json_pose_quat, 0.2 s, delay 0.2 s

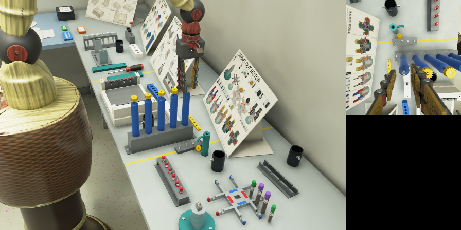R 578 -40 257, 0 -1 -100, -100 -1 0, 33. Base. Camera 121 -1006 886, 31 75 -59, 93 -36 3
{"arm": {"position": [0.578, -0.040, 0.257], "rotation": [0.004, 0.712, -0.703, 0.002], "gripper": 0.033}, "base": [0.000, 0.000, 0.000]}

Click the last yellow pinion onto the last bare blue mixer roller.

{"arm": {"position": [0.576, -0.040, 0.270], "rotation": [0.003, 0.712, -0.703, -0.002]}}
